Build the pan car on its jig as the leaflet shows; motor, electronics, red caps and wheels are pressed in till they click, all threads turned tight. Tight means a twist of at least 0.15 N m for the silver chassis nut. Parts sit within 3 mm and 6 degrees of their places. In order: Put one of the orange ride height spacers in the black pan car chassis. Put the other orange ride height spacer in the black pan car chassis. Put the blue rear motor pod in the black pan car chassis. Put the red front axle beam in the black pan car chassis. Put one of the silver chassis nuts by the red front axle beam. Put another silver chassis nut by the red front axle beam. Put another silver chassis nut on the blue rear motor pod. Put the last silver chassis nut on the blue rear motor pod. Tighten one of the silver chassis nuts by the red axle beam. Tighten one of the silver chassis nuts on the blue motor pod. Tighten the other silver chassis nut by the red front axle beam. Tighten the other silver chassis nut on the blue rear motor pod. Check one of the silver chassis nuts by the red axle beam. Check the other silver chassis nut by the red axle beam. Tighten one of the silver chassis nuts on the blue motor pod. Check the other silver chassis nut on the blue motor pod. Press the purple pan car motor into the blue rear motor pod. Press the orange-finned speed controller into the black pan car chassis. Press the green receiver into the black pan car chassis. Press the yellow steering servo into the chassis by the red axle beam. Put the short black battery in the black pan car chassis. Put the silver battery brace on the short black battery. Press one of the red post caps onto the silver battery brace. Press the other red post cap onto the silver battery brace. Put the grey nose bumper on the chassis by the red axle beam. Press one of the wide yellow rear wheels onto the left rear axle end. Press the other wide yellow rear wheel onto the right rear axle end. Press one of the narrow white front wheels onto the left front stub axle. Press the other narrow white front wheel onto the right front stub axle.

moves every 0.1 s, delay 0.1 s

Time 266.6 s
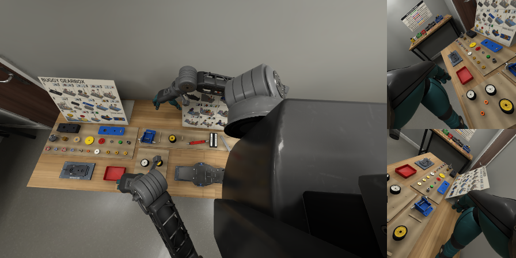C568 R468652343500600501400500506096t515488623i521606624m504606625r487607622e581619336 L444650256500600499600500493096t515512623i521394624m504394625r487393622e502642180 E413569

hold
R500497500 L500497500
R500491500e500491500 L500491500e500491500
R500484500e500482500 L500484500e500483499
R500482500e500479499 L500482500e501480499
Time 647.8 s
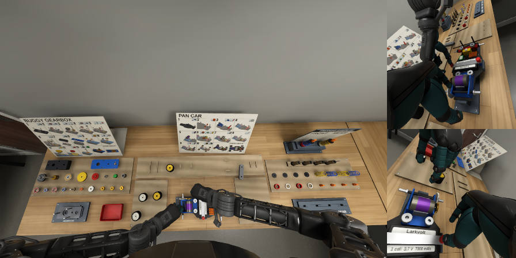C569 R511707237503600499408504539018t514523624i515567625m507543574r490541566e615631213 L477697215499600500418499443036t515489624i515417625m506456574r490460566e372616200 E500569

R503508499t502509500
R503501500
R501495500t502508500
R503493499500500503500t502506500
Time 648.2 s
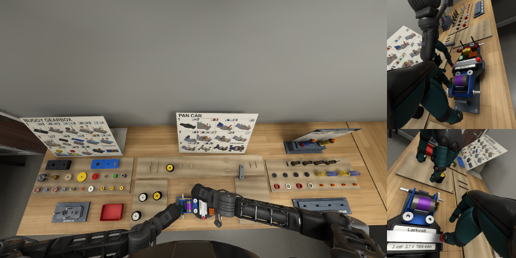C569 R512707237504600499408504539013t515527624i515567625m507543574r490541566e616630213 L477697215499600500418499443036t515489624i515417625m506456574r490460566e372616200 E500569

R508494498498500503500t500499500
R513498498496500502500t499495500
R511500498496500502500
R507503499497500502500t499497500
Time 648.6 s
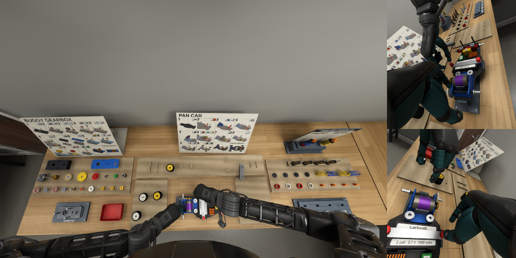C569 R514705236501600497408502539009t516531624i515567625m507543574r490541566e619627213 L477697215499600500418499443036t515489624i515417625m506456574r490460566e372615200 E500569

R503509499
R501513500t500499500
R500513500
R499509500
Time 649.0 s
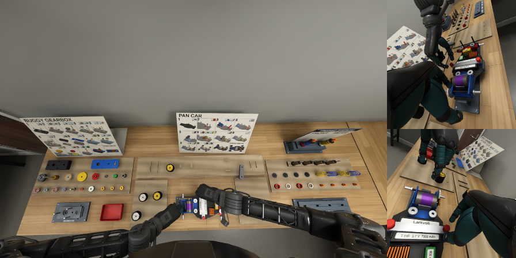C569 R516708235499600494408502539013t515527624i515567625m507543574r490541566e620626213 L477697215499600500418499443036t515489624i515417625m506456574r490460566e372615200 E500569

hold
R500501500
hold
hold
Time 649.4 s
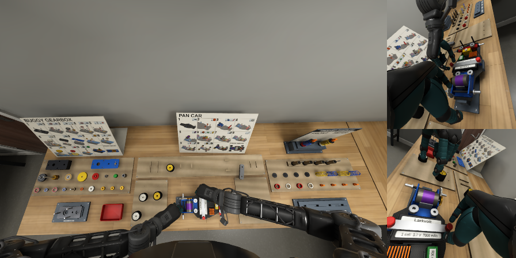C569 R516710235499600494408502539013t515527624i515567625m507543574r490541566e620627213 L477697215499600500418499443036t515489624i515417625m506456574r490460566e372615200 E500569

hold
Rt500504500i500496500
hold
Rt500504500
Rt500504500i500496500
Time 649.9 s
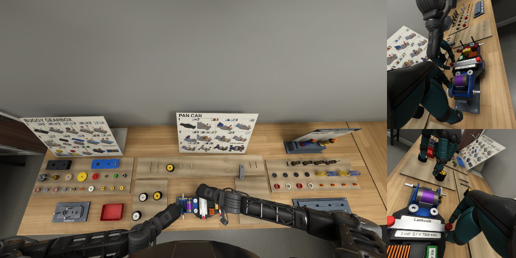C569 R516710235499600494408502539008t515530624i515564625m507543574r490541566e620627213 L477697215499600500418499443036t515489624i515417625m506456574r490460566e372616200 E500569

hold
Rt500504500i501496500
Rt500499500i501496500
Rt500500499i500499500
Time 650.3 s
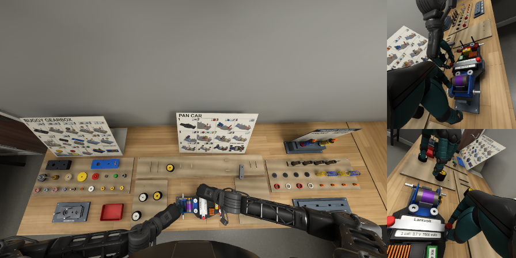C569 R516710235499600494408502539004t515533625i516560625m507543574r490541566e620627213 L477697215499600500418499443036t515489624i515417625m506456574r490460566e372616200 E500569

Rt500505499i500497499r500500499
Rt501509498i501495498m500500497r500500497
Rt500505499i500497499
Rt501504499m500500497r500500497
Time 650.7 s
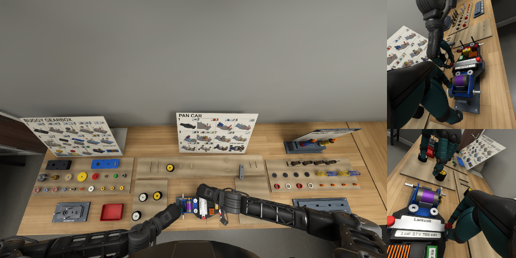C569 R516710235499600494408502539003t515534624i516559625m507543572r490541564e620627213 L477697215499600500418499443036t515489624i515417625m506456574r490460566e372616200 E500569

Ri500497499m500500497r500500497
Rt501505499i501496499m500500497
Rr500501498
Rm500500498
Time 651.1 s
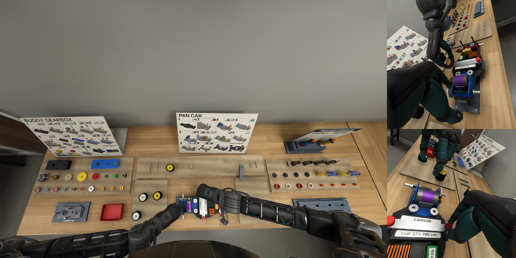C569 R516710235499600494408502539003t515534624i516559625m507544569r490541561e620627213 L477697215499600500418499443036t515489624i515417625m506456574r490460566e372616200 E500569

R500498500r500501499
R500497500i500495499r500500499
Rt501506498m500501499
R499499500i501494498r500500499
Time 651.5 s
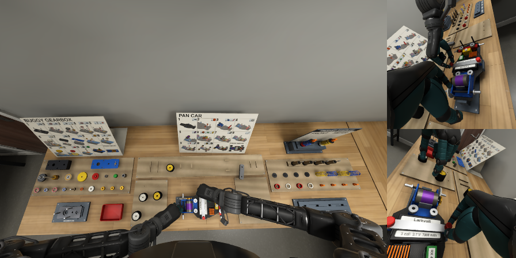C569 R516709235499600494408502539003t515534624i516560625m507544567r490542559e620626213 L477697215499600500418499443036t515489624i515417625m506456574r490460566e372616200 E500569

Rt501507498i501493498m500500499
hold
R500499500m500500499r500500499
R500496500
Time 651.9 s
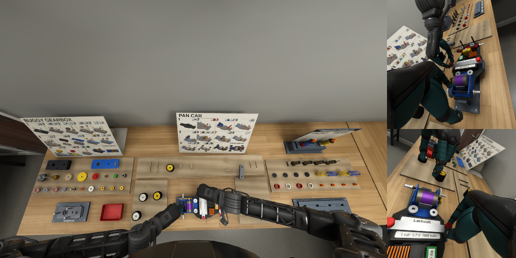C569 R516709235499600494408502539003t515534624i516559625m507544566r490542559e620626213 L477697215499600500418499443036t515489624i515417625m506456574r490460566e372616200 E500569

R501493500i501493498m500500499r500501499
R501494500t501508498m500500499
Rr500501499
Ri501492497m500500499
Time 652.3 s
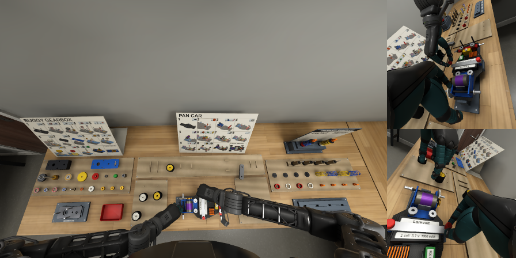C569 R516707235499600494408502539003t515534624i516559625m507544565r490543557e621626213 L477697215499600500418499443036t515489624i515417625m506456574r490460566e372616200 E500569

hold
Rm500501499
R500502500498500501500t501509498m500501499r500500499
R500504501496500501500
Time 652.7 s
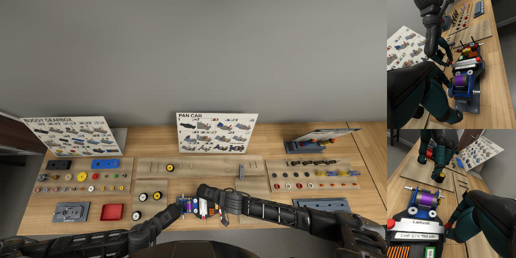C569 R516707235499600494408502539003t515534624i516559625m507545564r490543557e621626213 L477697215499600500418499443036t515489624i515417625m506456574r490460566e372616200 E500569

R501507501497500501500i501492498m500500499
R500509500
R500507499i501491497
Ri502490497
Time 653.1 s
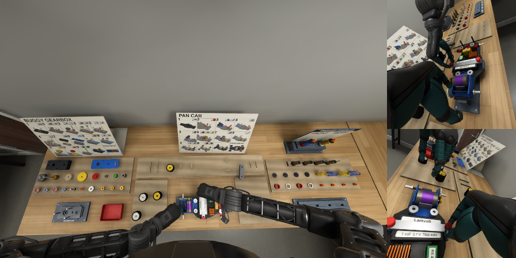C569 R517710235498600490408502539003t515535624i516559625m507545563r490543556e620626214 L477697215499600499418499443036t515489624i515417625m506456574r490460566e372616200 E500569

Rt502510497
hold
Rt502508498i501493498
Rt500502499i500497499
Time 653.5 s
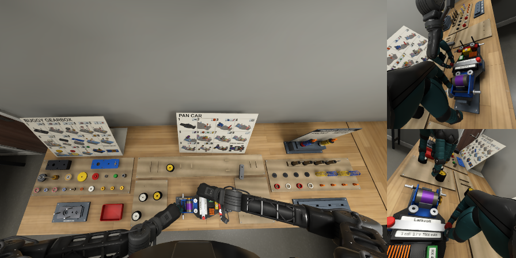C569 R517710236498600490408502539003t515535624i516559625m507545563r490543556e620626214 L477697215499600500418499443036t515489624i515417625m506456574r490460566e372616200 E500569

Rt500499500i500501500
Rt500497500i500503500
Rt500495500i499505500
Rt500493500i499507500m500498503r500498504
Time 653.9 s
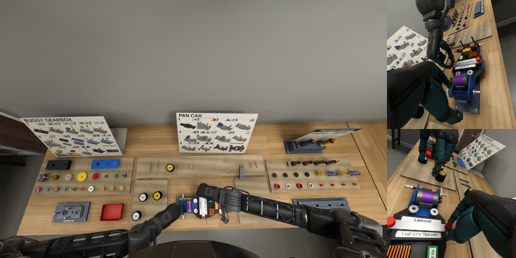C569 R517710235498600490408502539007t515532625i516561626m507545563r490543556e620626214 L477697215499600500418499443036t515489624i515417625m506456574r490460566e372616200 E500569

Rt500495500i499505500m500499504r500497506
Ri500502500m499499507r500498507
R500499501r500499506
R500494501r500500504
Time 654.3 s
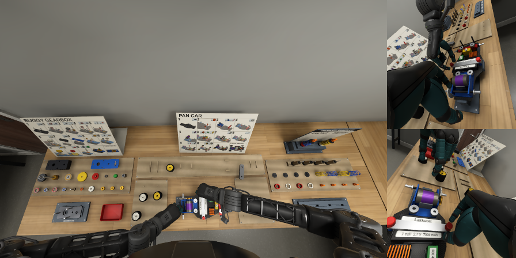C569 R517710235498600490408502539014t515527624i515567626m507544567r490540562e620626214 L477697215499600500418499443036t515489624i515417625m506456574r490460566e372616200 E500569

R500488500m500500502
R500487500m500500502e504496504
R499489500m500500502
R494494501503500498500m500500502
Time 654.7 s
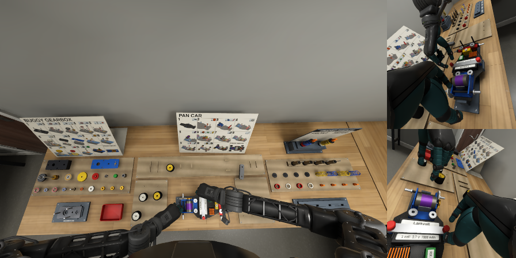C569 R516706236498600490408502540014t515526624i515567626m506543571r490540566e621625215 L477697215499600500418499443036t515489624i515417625m506456574r490460566e372615200 E500569

R489498501506500497500m500500502
R486500501507500497500
R490500502506500497500m500501501
R495502501
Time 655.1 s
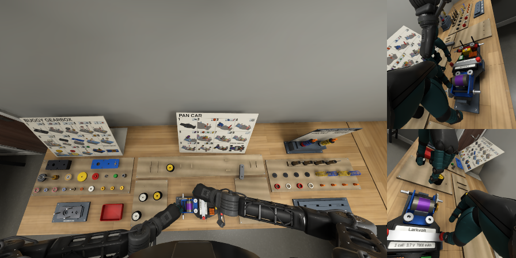C569 R512703237501600497408502540014t515526624i515567626m506543573r490540566e617626214 L476695216499600499418499443036t515489624i515417625m506456574r490460566e371614202 E500569

R499503500
R500504500501500500500
R500506500
R499508500
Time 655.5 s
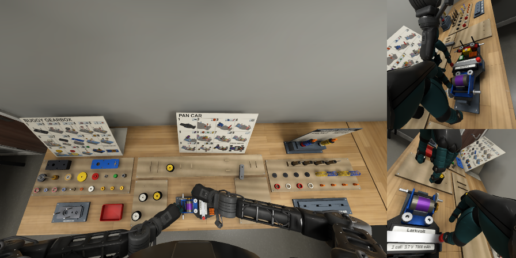C569 R511704238503600500408503540014t515526624i515567626m506544574r490540566e616628214 L476695216499600500418499443036t515489624i515417625m506456574r490460566e371614202 E500569

R500511500t501501500
R501516499
R502520499t501504500
R503520499t502505500
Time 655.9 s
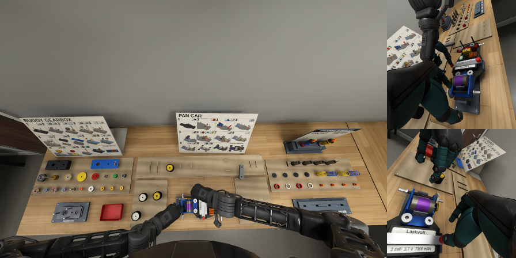C569 R511707237503600500408503539018t514523624i515567626m506544574r490540566e615631213 L477697215499600500418499443036t515489624i515417625m506456574r490460566e372616200 E500569

R504520499t502507500
Rt502507500
R503519499t503508500
R503513500t503509500
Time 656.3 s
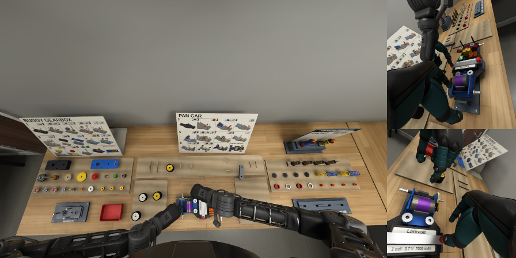C569 R511707237505600499408504539018t513523624i515567626m506544574r490540566e615631213 L477697215499600500418499443036t515489624i515417625m506456574r490460566e372616200 E500569

R503506500
R502499500t503509500
R502493500500500503500t503508500
R506494499497500504500
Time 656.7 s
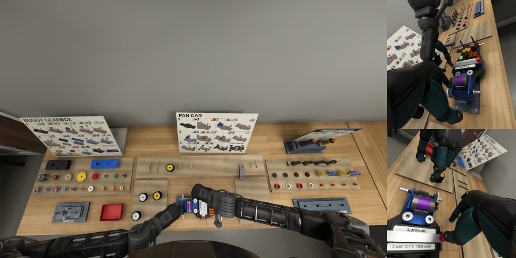C569 R511704238504600500408504540010t516531624i515567626m506544574r490540566e615628214 L476695216499600500418499443036t515489624i515417625m506456574r490460566e371614202 E500569

R512496499494500504500t499497500
R513499499494500504500t498494500
R509501499495500503500
R505507498496500502500t499497500
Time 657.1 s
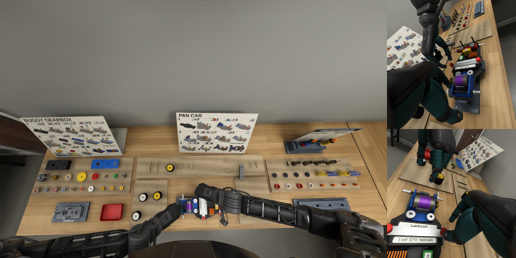C569 R515703237499600492408502540012t516529624i515567626m506544574r490540566e619624215 L476695216499600500418499443036t515489624i515417625m506456574r490460566e371614202 E500569

R502512500
R501514500
R499512500
hold
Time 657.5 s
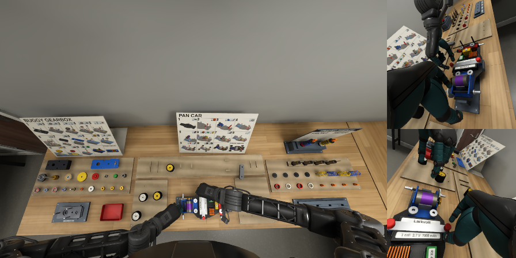C569 R516707237498599490408502540014t515527624i515567626m506544574r490540566e620623216 L476695216499600500418499443036t515489624i515417625m506456574r490460566e371614202 E500569

R500502500
hold
hold
Rt500505500i500495500
hold
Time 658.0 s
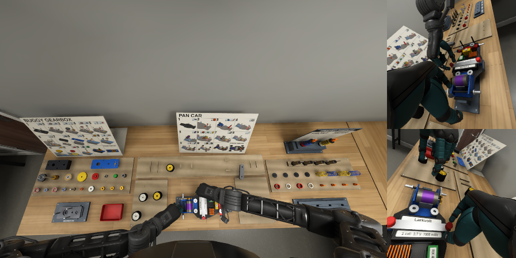C569 R516708237498599490408502540014t515527624i515567626m506544574r490540566e619624216 L476695216499600500418499443036t515489624i515417625m506456574r490460566e371614202 E500569

Rt500505500i500494500
Rt500505500i500494500
Rt500504500i501494500
Rt500501500i500498500
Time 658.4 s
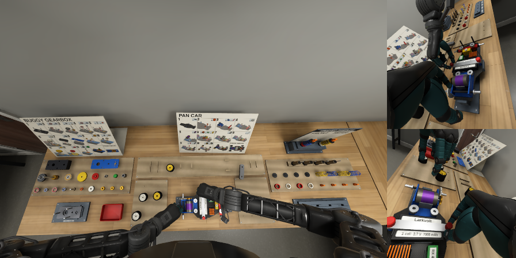C569 R516708237498599490408502540005t515533625i515561626m506544574r490540566e619624216 L476695216499600500418499443036t515489624i515417625m506456574r490460566e371614202 E500569

Rt500504498i501494498
Rt501509497i502490496m500500497r500500497
Rt501510497i502489496
Rt501508498i501492497m500500497r500500497
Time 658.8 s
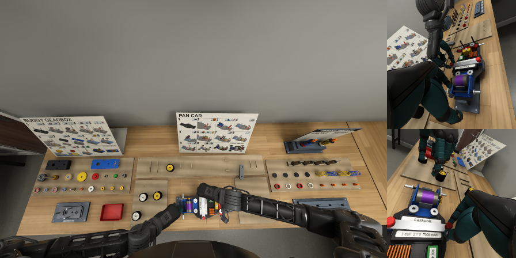C569 R516708237498599490408502540003t515533624i516559626m506544574r490540566e619624216 L476695216499600500418499443036t515489624i515417625m506456574r490460566e371614202 E500569

Rt500505499i500495499m500500497r500500497
Rt500504499i500496499m500500497
Rm500500497r500501498
Rt501504499
